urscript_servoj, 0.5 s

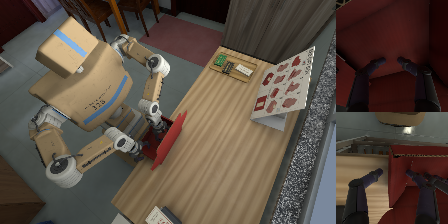R joints 105 18 -107 106 -68 0 85, 402 -127 50, 14 10 -99, -4 99 10, 53, tips 0 -29 146, 0 41 148. L joints 102 -6 -112 79 -64 2 69, 439 21 19, 20 -6 -98, 30 95 0, 26, tips 0 21 146, 0 -21 146. Torso joints 416. Base. Camera 701 -179 962, -32 33 -89, 83 54 -10
servoj([1.8382, 0.3182, -1.8718, 1.8453, -1.1827, 0.0035, 1.4907]) # right
rq_move(148) # right
set_thumb([0.000, -0.029, 0.146]) # right
set_index([0.000, 0.041, 0.148]) # right
servoj([1.7759, -0.1127, -1.9626, 1.3733, -1.1182, 0.0300, 1.2056]) # left
rq_move(203) # left
set_thumb([0.000, 0.021, 0.146]) # left
set_index([0.000, -0.021, 0.146]) # left
set_torso([0.416])
set_base([0.000, 0.000, 0.0000])

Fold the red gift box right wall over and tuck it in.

servoj([1.8158, 0.2540, -1.9007, 1.8054, -1.2120, -0.0198, 1.5137]) # right
rq_move(193) # right
set_thumb([0.000, -0.028, 0.147]) # right
set_index([0.000, 0.026, 0.146]) # right
servoj([1.7678, -0.1144, -1.9678, 1.3687, -1.1128, 0.0282, 1.2019]) # left
rq_move(184) # left
set_thumb([0.000, 0.024, 0.147]) # left
set_index([0.000, -0.028, 0.149]) # left
